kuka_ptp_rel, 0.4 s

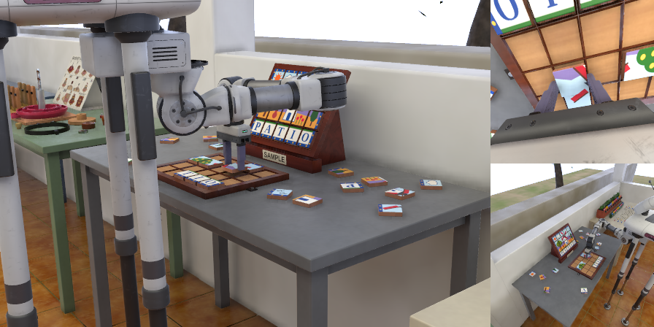R joints 11 93 -93 126 -89 86 -80, 481 308 45, 0 0 -100, -25 97 0, 55. Torso joints 595. Base. Camera -146 -1365 512, 36 90 -25, 93 -37 -3

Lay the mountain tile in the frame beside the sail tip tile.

PTP_REL {A1 0.29, A2 -0.80, A3 -1.39, A4 0.23, A5 -1.61, A6 -1.10, A7 0.01}
GRIP(70.3)
